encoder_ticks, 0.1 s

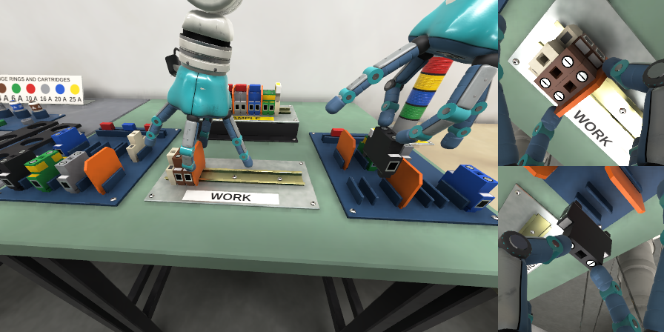R joints 109 58 -109 119 -71 47 67, 392 -138 116, 0 25 -97, -100 -6 -1, 27, tips 0 -19 121, 76 0 121, 0 21 122, -82 0 119. L joints 95 36 -97 103 -87 80 88, 405 128 49, -2 24 -97, 100 6 0, 51, tips 0 32 122, 76 0 122, 0 -33 123, -85 0 118. Torso joints 454. Base. Head 7 36. Camera 164 11 206, 80 10 -59, 13 -99 0
3285,2705,809,3398,1238,2586,2810,27,0,-19,121,76,0,121,0,21,122,-82,0,119,3125,2454,945,3220,1060,2959,3049,51,0,32,122,76,0,122,0,-33,123,-85,0,118,454,0,0,2048,2133,2457

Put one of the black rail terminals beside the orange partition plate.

3282,2704,807,3398,1234,2583,2812,12,0,3,107,76,0,121,0,-12,99,-77,0,121,3129,2456,948,3222,1062,2962,3049,36,0,11,114,77,0,121,0,-4,109,-86,0,117,454,0,0,2048,2133,2457
